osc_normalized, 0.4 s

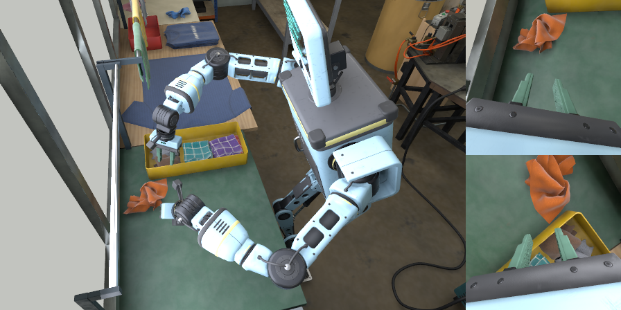R 617 -126 141, 14 10 -98, 89 -45 8, 41. L 614 117 143, 35 -51 -78, -92 -5 -38, 36. Base. Camera 522 714 1086, -14 -65 -75, -98 19 2

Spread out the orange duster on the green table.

[0.051, 0.033, -0.098, -0.184, -0.003, 0.405, 0.31, 0.088, -0.113, -0.124, -0.079, 0.046, -0.086, 0.34, 0.000, 0.000, 0.000]
